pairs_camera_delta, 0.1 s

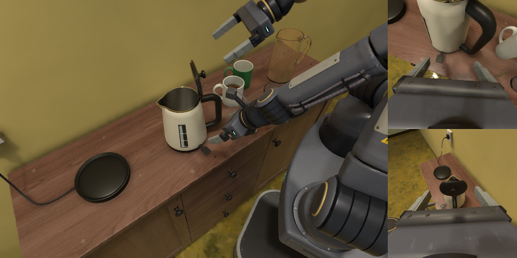R 77 -222 608, -79 50 36, -19 -75 63, 110. L 93 -3 731, -45 22 86, 60 -64 48, 110. Camera 1498, -5 -63 -77

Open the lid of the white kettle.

done
